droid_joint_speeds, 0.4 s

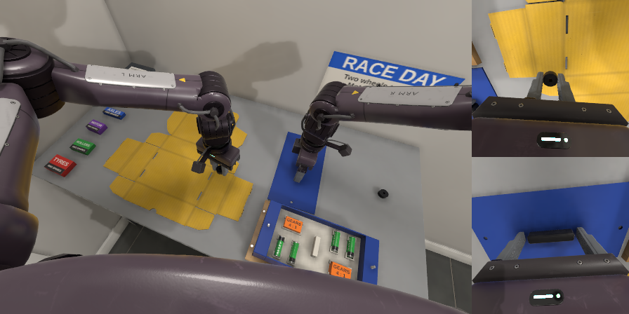R joints 95 26 -125 85 -57 7 73, 514 -161 19, 0 0 -100, -97 23 0, 95. L joints 91 28 -109 101 -72 -3 137, 445 95 64, 0 0 -100, 42 91 0, 25. Torso joints 721. Base. Head 7 57. Camera 126 8 639, 54 7 -84, 12 -99 0

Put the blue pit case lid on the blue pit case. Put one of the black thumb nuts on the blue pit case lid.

[0.00, 0.00, 0.00, 0.00, 0.00, 0.00, 0.00, 0.50, 0.00, 0.00, 0.00, 0.00, 0.00, 0.00, 0.00, 0.99, 0.000, 0.000, 0.000, 0.000, 0.00, 0.00]
